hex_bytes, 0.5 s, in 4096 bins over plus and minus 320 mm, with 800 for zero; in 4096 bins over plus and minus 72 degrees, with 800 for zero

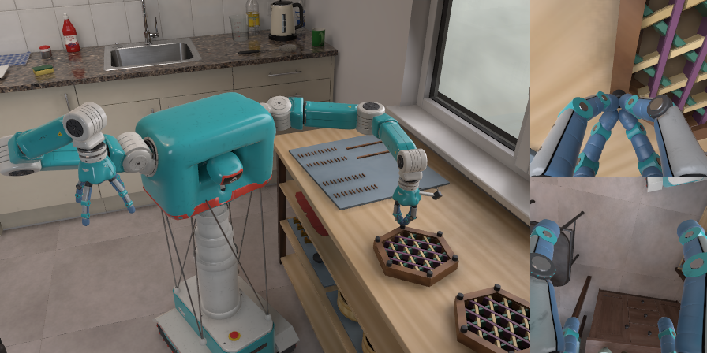R -400 631 956, 0 100 0, 95 0 -32, 126, tips 0 -73 123, 72 0 123, 0 72 123, -72 0 123. L 412 912 1247, 0 100 -1, 46 -1 -89, 6, tips 0 10 123, 9 0 123, 0 -9 124, -9 0 124. Base. Camera 974, -1 51 86, 100 3 0

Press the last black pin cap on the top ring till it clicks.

8008008008008008000008008008008008008008008008008008008008C57EC6238028045676768008907F88968007F78007697F776A8007F7800800800
